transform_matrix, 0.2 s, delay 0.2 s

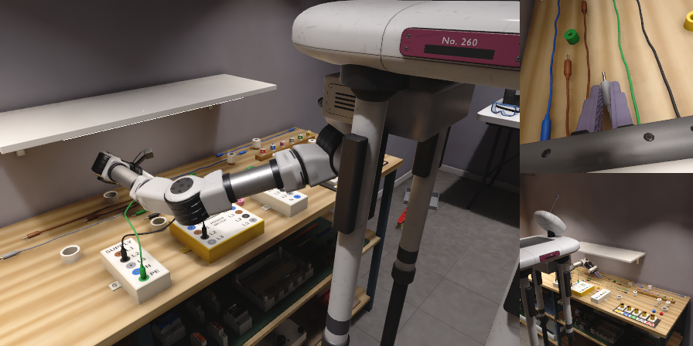R 821 133 44, 6 -79 -62, -100 -2 -6, 11. Base. Camera -164 662 611, 64 -63 -43, -70 -71 0
matrix: -0.032 -0.998 0.055 0.821 -0.618 -0.024 -0.786 0.133 0.785 -0.060 -0.616 0.044; gripper: 0.011
base: 0.000 0.000 0.000

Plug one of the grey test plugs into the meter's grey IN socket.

matrix: -0.089 -0.980 0.180 0.751 -0.583 -0.096 -0.807 0.060 0.808 -0.177 -0.562 0.095; gripper: 0.000
